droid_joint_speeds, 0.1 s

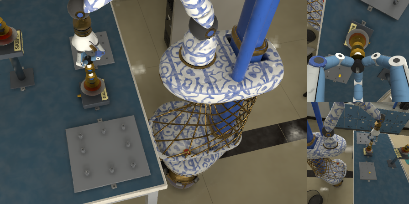R joints -13 21 -13 98 5 61 4, 515 19 1017, 0 0 -100, 99 -11 0, 18, tips 0 -17 131, 15 8 131, -14 9 131. Torso joints 531. Base. Camera 531 942 2028, -17 -55 -82, -97 25 3

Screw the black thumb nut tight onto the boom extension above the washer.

[-0.29, 0.04, -0.34, -0.01, 0.13, 0.03, 1.93, 0.98, 0.000, 0.000, 0.000, 0.000, 0.000, 0.000, 0.000, 0.000, 0.000, 0.000, 0.000, 0.000, 0.00]
